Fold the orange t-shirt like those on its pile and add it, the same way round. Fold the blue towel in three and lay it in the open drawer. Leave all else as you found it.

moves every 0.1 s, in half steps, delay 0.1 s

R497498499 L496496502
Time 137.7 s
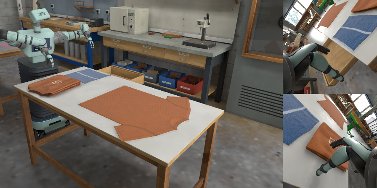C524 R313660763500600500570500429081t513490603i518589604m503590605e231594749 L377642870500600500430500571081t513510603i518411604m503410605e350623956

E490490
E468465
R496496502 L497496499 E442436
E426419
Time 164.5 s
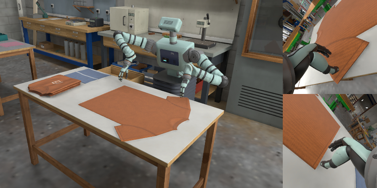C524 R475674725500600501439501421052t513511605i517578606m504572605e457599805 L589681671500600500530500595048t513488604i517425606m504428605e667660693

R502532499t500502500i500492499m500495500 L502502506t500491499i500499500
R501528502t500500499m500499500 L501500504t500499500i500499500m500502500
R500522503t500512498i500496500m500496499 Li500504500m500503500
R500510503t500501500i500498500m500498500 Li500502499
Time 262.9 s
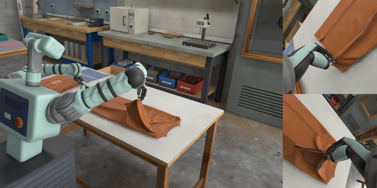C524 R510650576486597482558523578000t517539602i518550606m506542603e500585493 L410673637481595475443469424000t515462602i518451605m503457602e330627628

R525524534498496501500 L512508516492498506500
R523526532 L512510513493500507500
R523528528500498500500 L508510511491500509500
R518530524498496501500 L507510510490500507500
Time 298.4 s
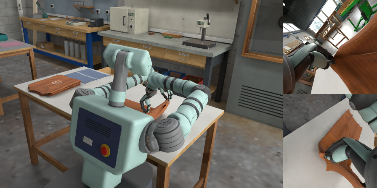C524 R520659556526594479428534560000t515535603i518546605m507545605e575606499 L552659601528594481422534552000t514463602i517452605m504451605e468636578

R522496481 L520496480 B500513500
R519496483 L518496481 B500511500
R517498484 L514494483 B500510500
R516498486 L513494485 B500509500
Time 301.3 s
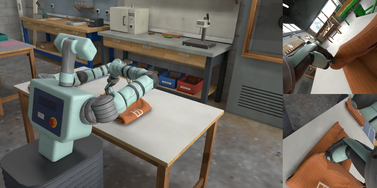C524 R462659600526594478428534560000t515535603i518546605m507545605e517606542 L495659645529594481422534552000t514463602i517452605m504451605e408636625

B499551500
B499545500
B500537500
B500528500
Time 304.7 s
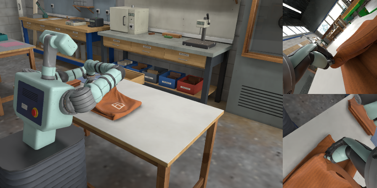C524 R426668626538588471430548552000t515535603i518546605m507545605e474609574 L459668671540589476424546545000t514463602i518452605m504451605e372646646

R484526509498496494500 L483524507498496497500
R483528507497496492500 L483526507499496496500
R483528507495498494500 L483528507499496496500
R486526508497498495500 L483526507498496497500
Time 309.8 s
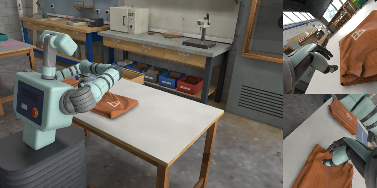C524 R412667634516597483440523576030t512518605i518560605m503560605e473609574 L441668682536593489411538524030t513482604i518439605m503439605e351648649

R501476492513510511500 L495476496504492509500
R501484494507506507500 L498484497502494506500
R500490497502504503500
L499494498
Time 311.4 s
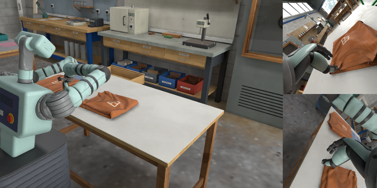C524 R389661619506599492444510582030t512518605i518560605m503560605e459607559 L416662668530595494406530517030t513482604i518439605m503439605e327643636

hold
hold
hold
hold
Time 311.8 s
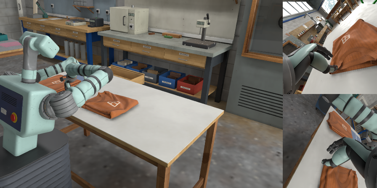C524 R391662620505599491444510582030t512518605i518560605m503560605e459606559 L418663670529595494406530517030t513482604i518439605m503439605e327643636

hold
hold
hold
R501496494500502500500t500501500 L499496496i500501500m500501500
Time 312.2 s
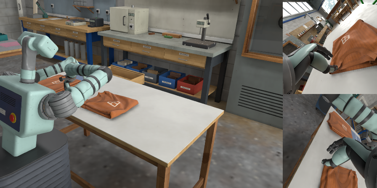C524 R391662620506599491444510582030t512518605i518560605m503560605e459607559 L418663669529595494406530517030t513482604i518439605m503439605e327643636

R504496495500504500500 L501496494t500499500i500502500m500502500
R509498496502506499500t501506499i500497500m500499500 L505496497501498502500t500495500
R515498494502510499500t500502500i500498500m500498500 L508496497t500498500m500502500
R522498492501512502500t500504499i500498500m500499500 L509498496499498503500t500496500i500502500
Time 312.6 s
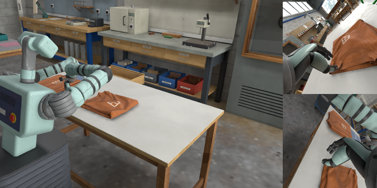C524 R392662619506599491446510583028t513520604i518560605m503560605e460606558 L418663669529596494406529517027t513481604i518441605m503441605e327643636

R523498491501516502500t500509498i500495499m500497499 L509498496499498503500t501491498i500506499m500504499
R529498492502518499500t500501500i500499500m500500501 L512496496501496504500t500499500i500500501m500501500
R530498491502520499500t500504499i500496499m500498499 L514496495501496504500t500495499i500503499m500503499
R535498491502524499500t500496501i500501500m500499500 L517498496501496504500t499504501i500499500m500500501
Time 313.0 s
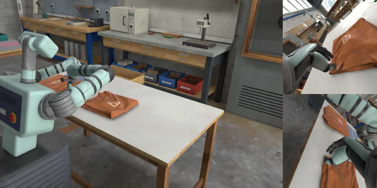C524 R397662619504600492456509589018t513526603i518556605m504558605e463604556 L421663669527596495405527515017t513474603i518445605m503444605e329642636

R538498488502526499500t500501500i500499500 L517498496501496504500t500503501m500499500
R540500487502526499500t501507499i500496499m500498500 L517498496501494504500t500499500i500502500m501500500
R541500489502528499500t500498501i500501501m500500501 L519498496503494505500t500500501i500500501m500501500
R544500489502530499500t500504499i500498500m500499500 L521498495502496506500t500497499i500500501
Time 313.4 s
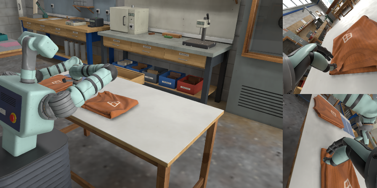C524 R405662617503600492474508596017t513526603i518555605m504557605e467601552 L424664669523597495404524512020t513476604i518444605m503443605e333641636

R547498487502532499500t499496501i500501501m500499500 L521500495502494506500t501491498i500504499m500504499
R550500488502532499500t500501500i500499500m500499500 L521500495502494506500t500498500i500501500m500501500
R550500488502532499500t500506499i500496499m500498500 L521500495502494506500t500495499i500504499m500501500
R549500486502534499500t500498500i500501500m500499500 L522498497502494506500t499504502i500500501m500500501
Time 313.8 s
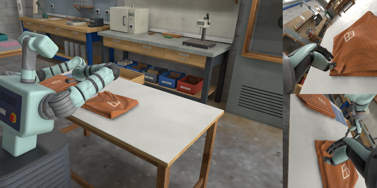C524 R414663615502600493495507600015t513527604i518554605m504556605e471598548 L428664669520598497402520508012t513471603i518447605m503446605e337639636

R550500488503534498500t500504499i500496499m500498499 L522498497500494507500t500499500i500502500m500501500
R550502488503534498500t500496501i500500501m500499500 L524500496500494507500t500503501i500500501m500502500
R551502486502534499500t500502500i500499500 L523502494502494506500t500501500i500501500m500502500
R550502488502534499500t501510497i499494498m500496499 L521500495502494506500
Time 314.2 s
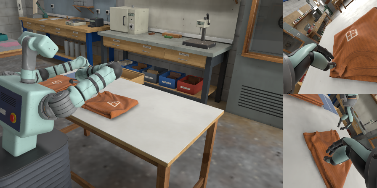C524 R427664613501600495524504597011t513529603i518551605m504554604e474595544 L434665669514599498401514503012t513472604i518448605m503447605e343637636

R550502488502534499500t500500501i500499501m500497501 L519500496502494506500t500499500i500501500m500502500
R547502487502532499500t500502500i500498500m500499500 L521502495502494506500t500496499i500503499m500501499
R545502488502532499500t499495502i500502501m500500501 L521502495501494504500t500498500i500502500m500502500
R544502489503530498500t500501500i500498500m500499500 L519502496501494504500t500496499i500504499m500501500
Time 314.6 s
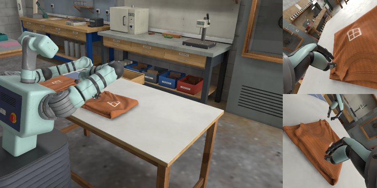C524 R438665611500600496547503588006t513532604i518550605m504551605e476594541 L438666669509600499400509499010t513472604i518449605m503449605e349636635

R543504488503528498500t500498501i500500501m500498500 L518500498502494506500t500500501i500501500
R541504489502528499500t500501500i500499500m500499500 L518502495502496506500t500497499i500502499
R539502490502528499500t501506498i500496498m500498499 L517502496501496504500t501492497i500505498m500503499
R533502492502524499500t500501500i500498499m499500500 L515504497501496504500t500499500i500499500m500501500
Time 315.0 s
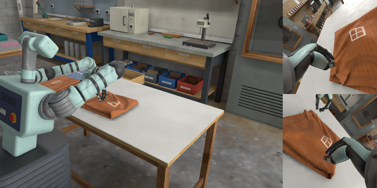C524 R447667609499600498566502575007t513530604i518549606m504550605e477593539 L443668669505600499400505495006t513470604i518452605m503450605e355634633

R530504491502520499500t500504499i500496499m500498500 L512502496502496503500t500495498i500502499m500502499
R528504491502520499500t499497501i500501501 L511502495502496503500t499504502i500498502m500501501
R523504491500518500500t500502500i500499500 L509504496t500499500i500501500m500501500
R518504495499514498500t501514495i499492497m500495498 L508504497499498503500t501488495i499507497m500504498
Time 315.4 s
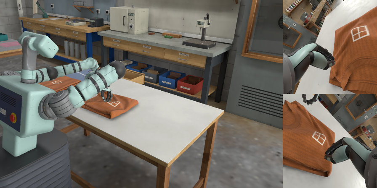C524 R455668608500600500578500563001t513534603i518545604m503549605e477592538 L446669669502600500400502492000t513465603i518454604m504452605e360633631

R514506495501510497500t500502501i500497501m500496501 L506504498499498503500t500499501i500503500m500504500
R509506496502506499500t500501501m500496500 L503504498501498502500t500500502
R505506497500504500500i501497500m500497501 L501506494m500502501
R502510496t501508497i500493497m500497499 L499510496t500498500i500504500
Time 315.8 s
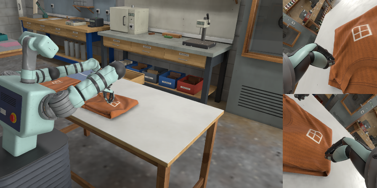C524 R458670607500600500583500556000t512535604i517545606m503545605e478593538 L448671669500600500400500491000t512465604i517455605m503455605e363633630

R499516498t503520491i499485493m500494497 L498514497t501489495i499508497m500504498
R499524498t502514495i499490496m500496498 L496520498t503476488i499516492m500508496
R499530498t502504499i500496499m500500499 L496524498t504473485i498518490m501509495
R499532498t502501499i502497499m500501500e497522514 L498528497t503482492i500512494m501505498
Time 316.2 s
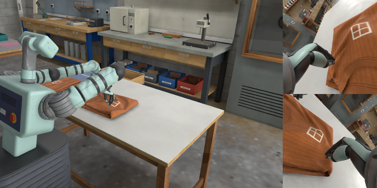C524 R459674607500600500583500555000t511538603i516543605m503542604e478595540 L448675669500600500400500491000t512462603i517457605m503458604e363635630

R499534498e496522515 L499530496t503493497i501506498m500502500
R499532498t501502499m501499500 L498528497t500502500i499500500m499499501
R499528496 L497526495i498498501
R498520497 L497518495
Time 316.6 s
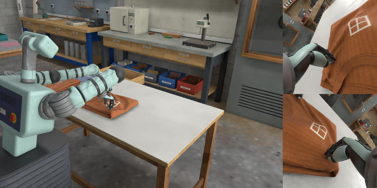C524 R459682607500600500583500555000t512536604i518543605m503543605e477600542 L448682669500600500400500491000t512460603i520458605m503457605e364638628

R499512498t502509497i499494498m500498499 L498510497t501494498i499504498m500502499
Rt503522489i498485493m500493496 L498502497t503481490i498514493m500507496
Rt506533479i497477486m500489493 Lt506470481i497521487m501511493
Rt507533479i497476486 Lt507470480i498522487m501511493
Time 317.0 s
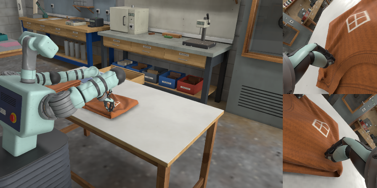C524 R459686607500600500583500555000t511538603i518542605m504542604e477602543 L448686669500600500400500491000t511460602i517457605m503458605e364640628

Rt507530481 Lt508471481m502512493
Ri497480488
Lt507472481
R497498499
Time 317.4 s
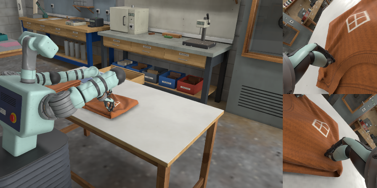C524 R459685607500600500583500555000t512542602i518538604m506543604e477602543 L448686669500600500400500491000t511458602i518462603m504457605e364640628

Li498517489
hold
R499496498
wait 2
R499500498 L498500497
R499502498 L498502497
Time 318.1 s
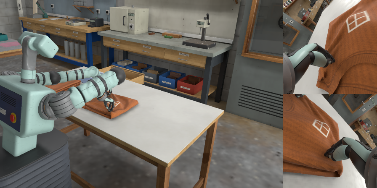C524 R459686607500600500583500555000t512542602i518538604m506543604e477602543 L448686669500600500400500491000t511457601i518462603m504457605e364639628

R499504498 L497502495
R499504498 L497502495
hold
hold
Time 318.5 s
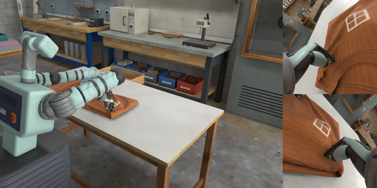C524 R459687607500600500583500555000t512542602i518538604m506543604e477603543 L448687669500600500400500491000t511457601i518462603m504457605e364640628

hold
hold
hold
L495498496
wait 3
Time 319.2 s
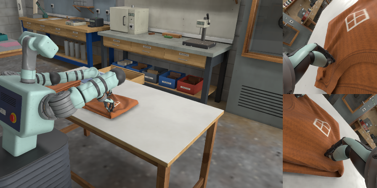C524 R459687607500600500583500555000t512542602i518538604m506543604e477603543 L448687669500600500400500491000t511457601i518462603m504457605e364640628

R499500498 L498500497
R499502498 L498502497
R499502498 L498502497
R499504498 L496504498
hold
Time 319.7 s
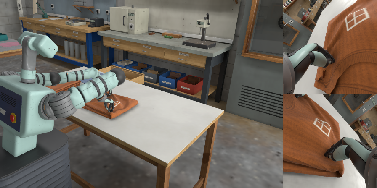C524 R459687607500600500583500555000t512542602i518538604m506543604e477603544 L448688669500600500400500491000t511457601i518462603m504457605e364641627

hold
R503500498500496500500 L492500496500494500500
R508500497500492500500 L485500493500490500500
R512500496500488500500 L482500491500488500500
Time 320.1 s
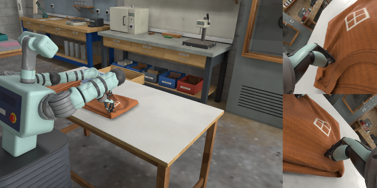C524 R459687607500600500583500556000t512542602i518538604m506542604e478604543 L448688669500600500401500489000t511457601i518462603m504457604e363641628

R515500497500486500500 L480500489500488500500
R518500498500486500500 L480500489498486501500
R519500499500486500500 L479500488498484501500e470500513
R519500499500484500500 L478502486500484500500e467498513
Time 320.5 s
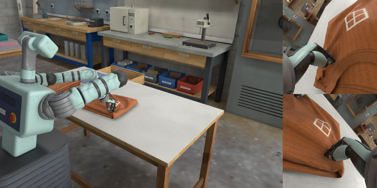C524 R462687607500600500577500564000t512542602i518538604m506542604e481605540 L444688667500600500402500480000t511457601i518462603m504457605e355643631

R519500499500484500500 L475502485500484500500
R520500501500482500500 L476500483498482501500
R521500502500480500500 L476500483498480501500
R521500502500480500500 L476502483500480500500
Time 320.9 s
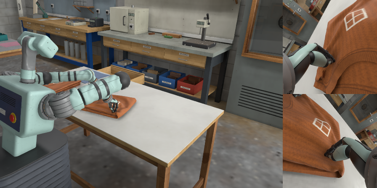C524 R466687607500600500568500573000t512542602i518538604m506542604e484606535 L439688664500600500406500467000t511457601i518462603m504457604e348642634

R521502502500480500500 L476502480500480500500
R521500505503480501500 L475500478498480501500
R520500508501480502500 L475500478498480501500
R523500509500478500500 L476502475498478501500
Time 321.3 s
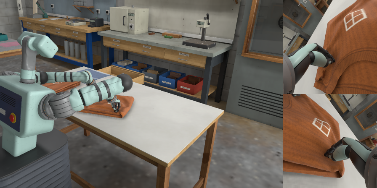C524 R470687609500600500556500583000t512542602i518538604m506542604e487607531 L435688660500600501412500453000t511457601i518462603m504457605e341642635

R521500510500478500500 L477502474500478500500
R520500511500478500500 L476500473500478500500
R517500510502478499500 L477500474498478501500
R512500506502486499500 L486502483498486501500
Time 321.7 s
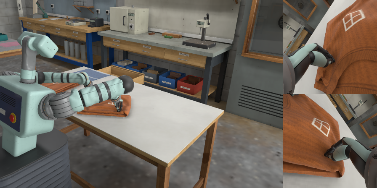C524 R474688611500600500542501591000t512542602i518538604m506542604e489608529 L430688655500600501420501439000t511457601i518462603m504457605e336642636

hold
hold
hold
hold
R508500504500490500500e497500507 L491500487500490500500
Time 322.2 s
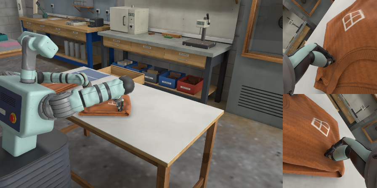C524 R476687612500600500536500593000t512542602i518538604m506542604e489608528 L428688653500600500424500435000t511457601i518462603m504457604e336642636

R512500511500480500500e497500507 L482500474500480500500
R515500514500478500500 L481502469500476500500
R515502514500478500500 L481502469500476500500
R513502515500478500500 L483500468498478501500
